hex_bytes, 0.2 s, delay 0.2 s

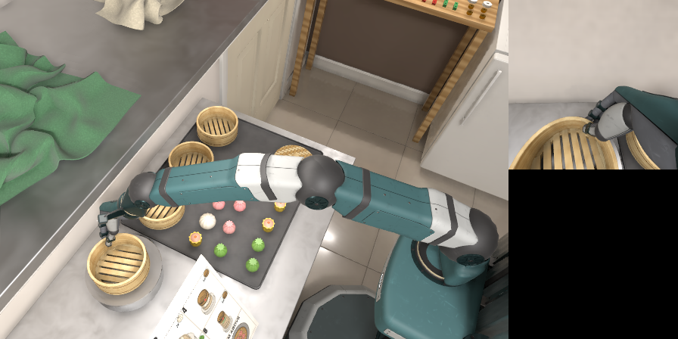R -300 906 426, -21 85 -48, -59 28 75, 0, tips 16 40 124, 21 54 126, 4 55 125. Base. Camera 1016, 5 81 59, 100 -7 0

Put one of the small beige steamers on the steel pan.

7F2801818800800800FF0800800800800800800800800800800800800
